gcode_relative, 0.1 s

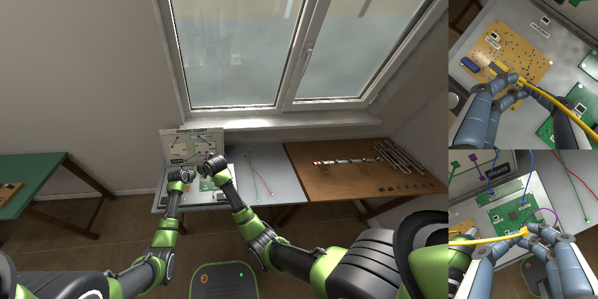R 573 28 959, 34 -19 -92, -33 -94 7, 0, tips 0 -9 144, 12 13 147, -12 -5 141. L 619 200 823, 28 30 -91, 56 -82 -9, 0, tips 0 7 142, 12 -15 148, -12 4 141. Base. Camera 113 -5 1668, 67 -5 -74, -7 -100 0

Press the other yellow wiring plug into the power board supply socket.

T2 G91 G1 X-1.2 Y-0.6 Z-0.1
